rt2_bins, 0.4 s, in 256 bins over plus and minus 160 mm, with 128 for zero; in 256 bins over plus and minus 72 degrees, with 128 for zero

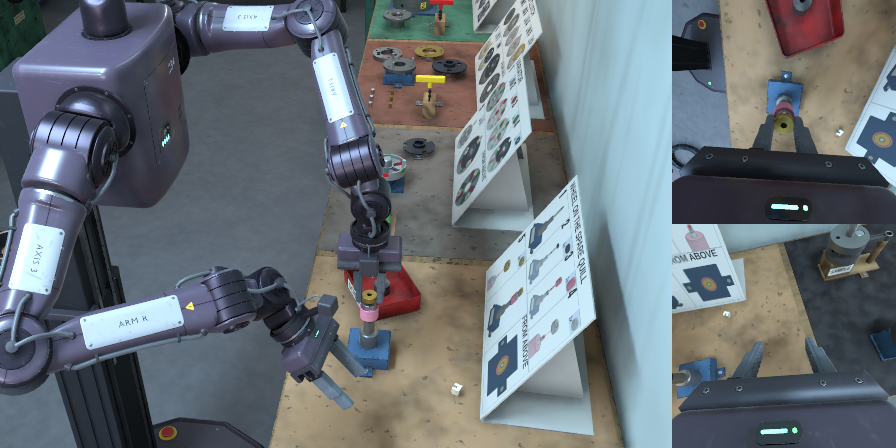R 478 -289 158, 65 -10 -75, -15 -99 0, 60. L 485 -58 150, 0 1 -100, 100 4 0, 27. Base. Camera 587 -1157 1082, -12 81 -57, 99 13 -1

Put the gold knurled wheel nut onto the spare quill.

0 128 128 128 128 128 128 115 128 128 128 127 129 43 255 128 128 128
